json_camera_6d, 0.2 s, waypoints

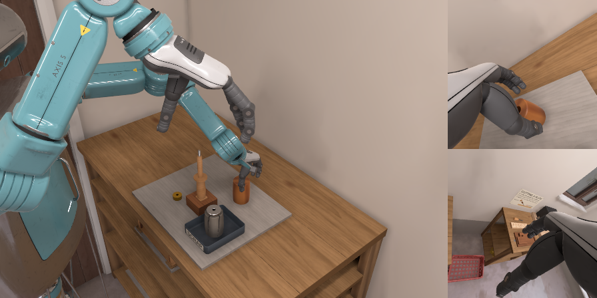R -28 -31 612, 1 81 58, 99 7 -10, 96, tips 15 -12 123, 21 106 124, 4 106 125. L 79 99 1365, 1 81 59, -53 50 -68, 70, tips 15 -5 124, 24 -89 125, 6 -90 125. Base. Camera 1005, -1 -81 -58
{"right": {"position": [-0.028, -0.031, 0.612], "rotation": [0.122, -0.580, 0.806, 0.992, 0.067, -0.102], "gripper": 0.096, "thumb": [0.015, -0.012, 0.123], "index": [0.021, 0.106, 0.124], "middle": [0.004, 0.106, 0.125]}, "left": {"position": [0.079, 0.099, 1.365], "rotation": [0.847, 0.309, -0.433, -0.532, 0.500, -0.684], "gripper": 0.070, "thumb": [0.015, -0.005, 0.124], "index": [0.024, -0.089, 0.125], "middle": [0.006, -0.090, 0.125]}, "base": [0.000, 0.000, 0.000]}

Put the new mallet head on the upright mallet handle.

{"right": {"position": [-0.028, -0.031, 0.613], "rotation": [0.123, -0.579, 0.806, 0.992, 0.067, -0.103], "gripper": 0.096, "thumb": [0.015, -0.012, 0.123], "index": [0.021, 0.106, 0.124], "middle": [0.004, 0.106, 0.125]}, "left": {"position": [0.066, 0.084, 1.386], "rotation": [0.847, 0.309, -0.432, -0.531, 0.498, -0.685], "gripper": 0.070, "thumb": [0.015, -0.005, 0.125], "index": [0.024, -0.089, 0.125], "middle": [0.006, -0.090, 0.125]}, "base": [0.000, 0.000, 0.000]}
